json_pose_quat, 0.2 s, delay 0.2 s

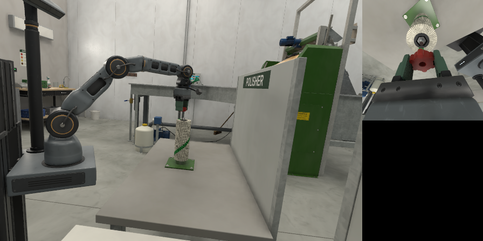R 604 26 1066, 0 0 -100, -79 -61 0, 47. Base. Camera 142 -941 1184, 43 89 -17, 90 -42 7
{"arm": {"position": [0.604, 0.026, 1.066], "rotation": [0.000, 0.897, -0.442, 0.000], "gripper": 0.047}, "base": [0.000, 0.000, 0.000]}

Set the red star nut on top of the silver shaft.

{"arm": {"position": [0.608, 0.019, 1.058], "rotation": [0.000, 0.897, -0.443, 0.000], "gripper": 0.038}}
